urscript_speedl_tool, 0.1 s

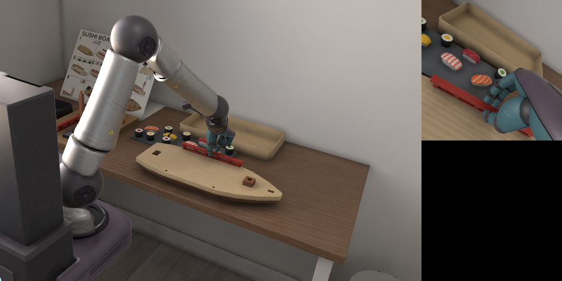R 68 650 1187, -12 99 7, 43 -1 90, 7, tips 14 36 124, 24 58 125, 6 58 125, -11 43 56, -21 40 53. Base. Camera 721, 5 46 89, 100 -10 0

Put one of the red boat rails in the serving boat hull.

speedl(in_tool([0.000, 0.000, 0.000, 0.00, 0.00, 0.00]), a=5)
rq_move(255)
set_thumb([-0.005, -0.049, 0.021])
set_index([0.003, 0.023, 0.008])
set_middle([-0.007, 0.022, 0.010])
set_ring([0.000, 0.000, 0.000])
set_little([0.000, 0.000, 0.000])
set_base([0.000, 0.000, 0.00])
